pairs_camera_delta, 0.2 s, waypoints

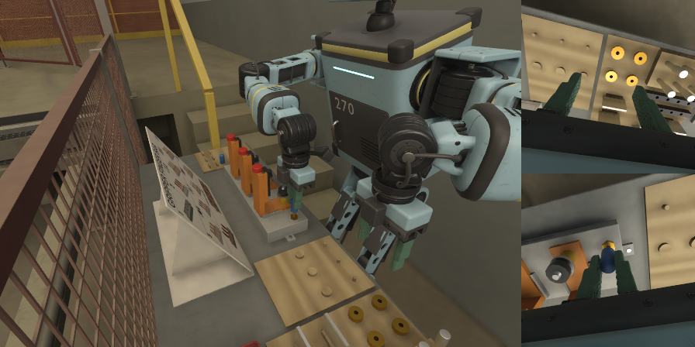R 91 76 746, 4 85 52, 40 46 -79, 18. L 216 133 501, 5 85 53, 40 47 -79, 70. Base. Camera 546, -4 -85 -52

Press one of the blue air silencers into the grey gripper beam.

R: position x=+0 y=+5 z=+2 rotation rx=-0.1 ry=+0.0 rz=+0.1 grip=-18 | L: position x=+0 y=+0 z=+0 | base forward=+0 left=+0 turn_left=+0.0
